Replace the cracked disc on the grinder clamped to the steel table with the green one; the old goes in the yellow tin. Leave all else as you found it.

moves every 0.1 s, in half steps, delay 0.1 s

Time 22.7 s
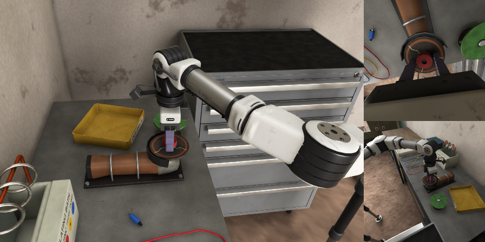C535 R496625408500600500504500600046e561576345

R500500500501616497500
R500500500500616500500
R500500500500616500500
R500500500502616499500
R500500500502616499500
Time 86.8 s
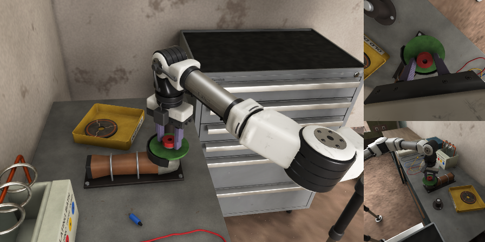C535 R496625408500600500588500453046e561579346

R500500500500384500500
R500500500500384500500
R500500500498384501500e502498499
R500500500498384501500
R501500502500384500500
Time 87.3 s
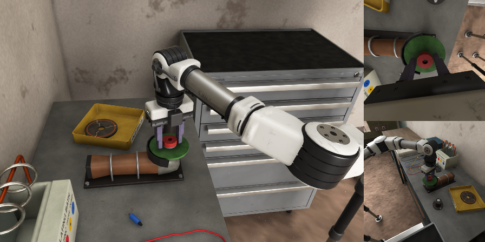C535 R496625408500600500585500552046e561577345

R500500500500382500500
R500500500500382500500
R499500498498384501500
R500500500498384501500
R500498500498384501500
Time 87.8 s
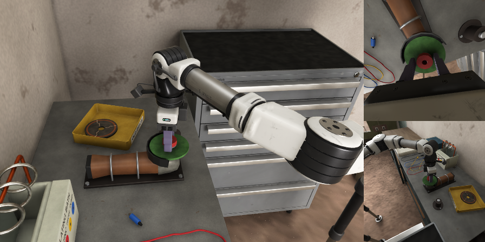C535 R496625408500600500508500600046e562574346

R500500500500384500500
R500500500500384500500
R500500500500384500500
R500500500498384501500
R500500500498384501500
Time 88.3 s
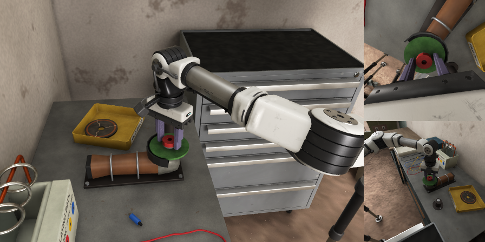C535 R496625408500600500412500548046e563570346

R500500500498384501500
R500500500500384500500
R500500500500390500490
R500500500500426500500
R500498500500466500500
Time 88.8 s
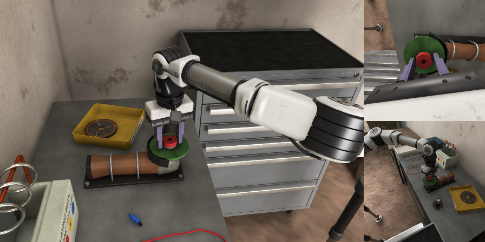C535 R496625408500600500409500459046e564564347

R500500500500490500500
hold
hold
R499500498500500500495
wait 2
R499500498500548500500
R499500498500594500500
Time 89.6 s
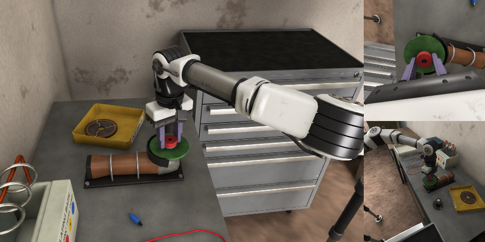C535 R497625408500600500416500445039e564564348

R499500498500616500500
R499500498500616500500
R497500499502616499500e494526494
R496500497502618499500
R496500497502618499500
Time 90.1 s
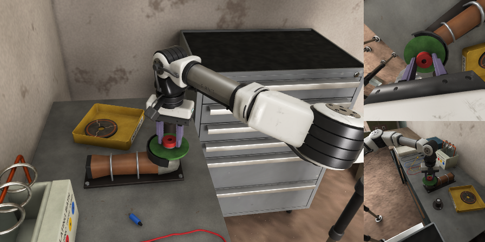C535 R497625408500600500406500535039e563568346

R496500497502618499500
R497500499500616500500
R497500499500616500500
R496500500500618500500
R496500500500618500500
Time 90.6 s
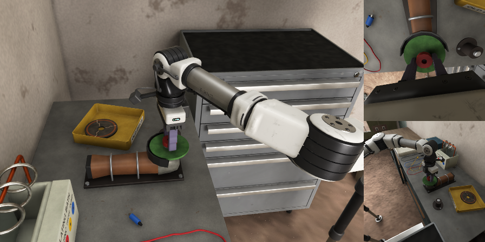C535 R497625408500600500483500599039e562573345

R496500500502618499500
R496500500502618499500
R496500500502618499500
R496500502502618499500
R496500502502618499500
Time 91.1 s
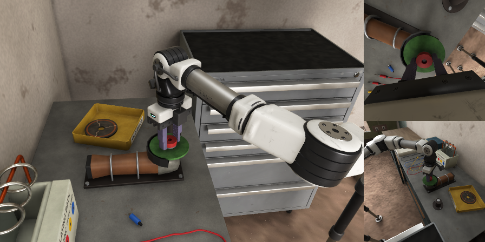C535 R497625408500600500577500564039e561576345

R496500502502618499500
R496500502502616499500
R496500502501616497500
R498500501501618497500e494516506
R498500501501618497500
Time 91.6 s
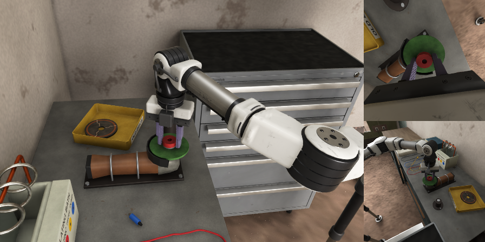C535 R497625408499600500594501466039e561578345

R498500501501618497500
R499500503501618497500
R498500501499618498500
R500500500499618498500
R500500500499618498500
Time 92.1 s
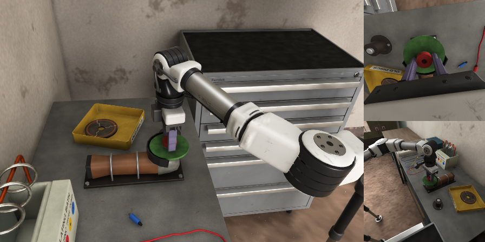C535 R496625408499600501518501402039e561581345

R500500500499610498510
R500500500499580498507
R500500500499544498500
R500500500499512498500
R499500498500488500500
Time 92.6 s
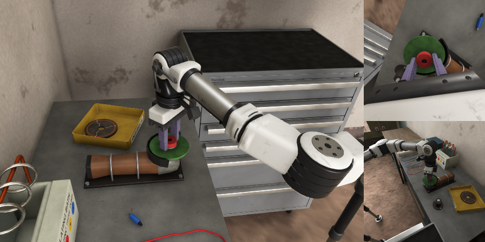C535 R496625408500600501442500419039e560582345

R500500500498446501500
R500500500498408501500
R501500502500388500500
R500500500500384500500e500500500
R500498500500384500500
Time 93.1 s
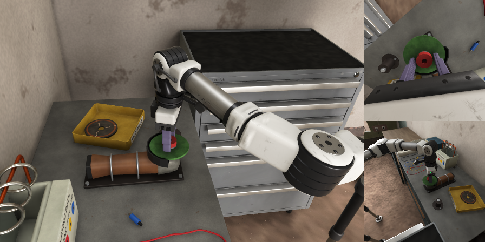C535 R496625408500600500493500400046e561581345

R500500500500384500500
R500500500500382500500
R500500500500382500500
R500500500500384500500
R500500500500384500500
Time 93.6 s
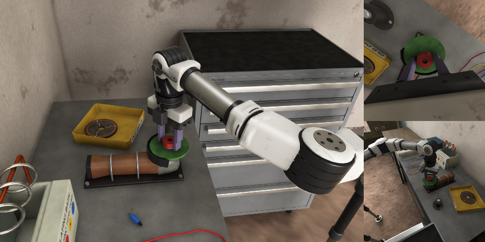C535 R496625408500600500583500444046e561579345

R500498500500384500500
R500498500498384501500
R500500500498384501500
R500500500500384500500
R500500500500384500500e502496499
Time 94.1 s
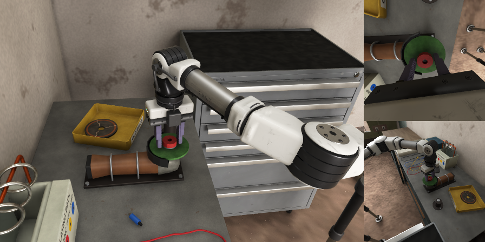C535 R496625408500600500590500543046e561576346

R500500500500384500500
R500500500498384501500
R500500500498382501500
R500500500498382501500
R500500500500384500500
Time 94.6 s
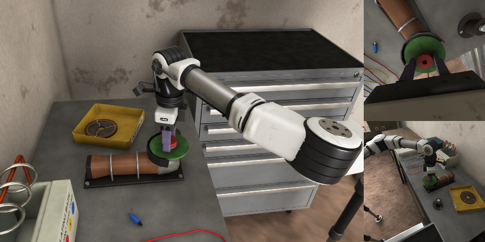C535 R496625408500600500508500600046e562574346

R500500500500384500500
R500498500500384500500
R500498500498384501500
R500500500498384501500
R500500500498384501500
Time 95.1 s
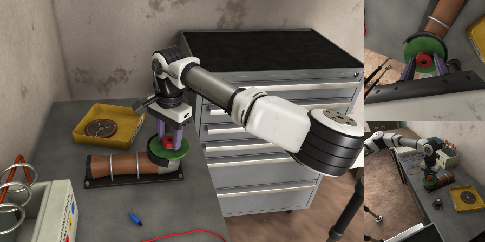C535 R496625408500600500418500557046e562570346

R500500500500384500500e504488500
R500500500500384500500
R500500500500390500490
R500498500498426501500
R500500500500466500500
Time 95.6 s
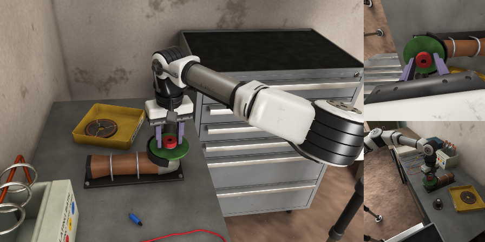C535 R496625408500600500409500459046e563565347

R500500500500490500500
R499500498500498500494
hold
hold
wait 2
R497500499500546500500
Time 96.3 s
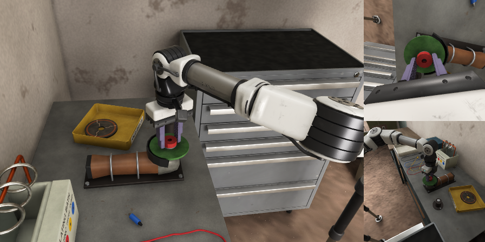C535 R497625408500600500416500446039e564564347

R497500499500592500500
R497500499500616500500
R497500499502618499500
R497500499502618499500
R497500499502618499500
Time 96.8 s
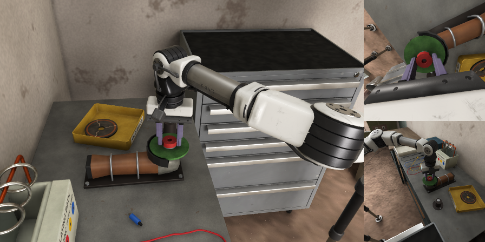C535 R497625408500600500401500515039e563568347

R497500499502618499500
R497500499502618499500
R497500499502618499500
R497500499500618500500
R497500499500618500500
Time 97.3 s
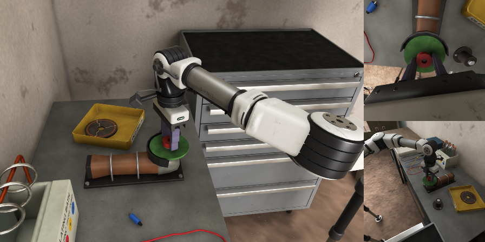C535 R497625408500600500463500593039e562572346

R496500500502618499500
R496500500502618499500
R496500500502618499500
R496500500502618499500e496522500
R496500502502618499500
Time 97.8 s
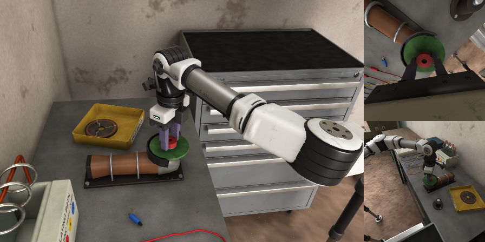C535 R497625408500600500562500579039e562575345

R496500502502618499500
R496500502502618499500
R498500501501618497500
R498500501501618497500
R498500501501618497500
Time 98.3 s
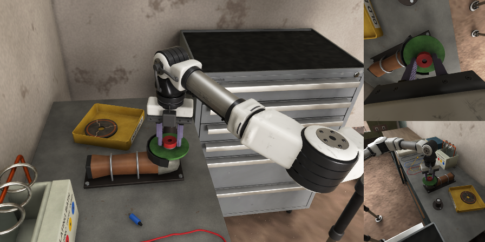C535 R497625408499600500599501486039e561579345

R498500501501618497500
R498500501501618497500
R498500501501618497500
R498500501499618498500
R498500501499618498500
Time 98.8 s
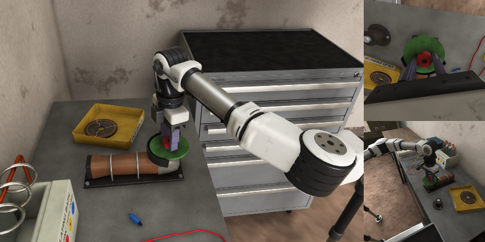C535 R496625408499600501538501407039e561581345

R498500501499618498500
R500500500499612498510
R500500500499582498507
R500500500499546498500
R500500500500514500500
